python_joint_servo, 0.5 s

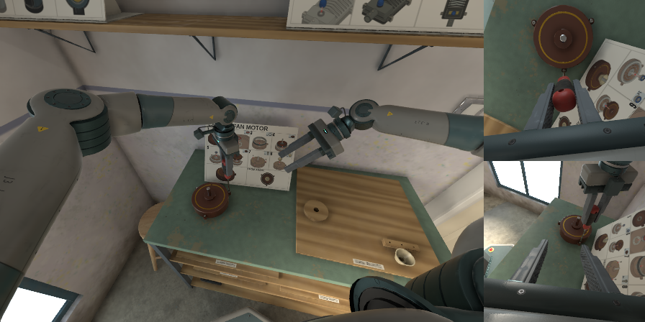R joints 87 80 -97 114 -48 51 -66, 511 -298 1150, 13 77 -62, 99 -17 0, 60. L joints 95 -3 -110 72 -79 73 -6, 628 -117 1047, 0 1 -100, 98 20 0, 33. Torso joints 860. Base. Camera 134 -28 1588, 68 -21 -70, -29 -96 0
right.servo_j([1.525, 1.388, -1.692, 1.982, -0.834, 0.885, -1.161])
right.gripper.move(0.060)
left.servo_j([1.661, -0.060, -1.917, 1.253, -1.373, 1.270, -0.105])
left.gripper.move(0.033)
torso.move(0.860)
base.move(0.000, 0.000, 0.000)

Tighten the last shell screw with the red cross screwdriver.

left.servo_j([1.718, -0.085, -2.013, 1.256, -1.277, 1.199, 1.115])
left.gripper.move(0.023)
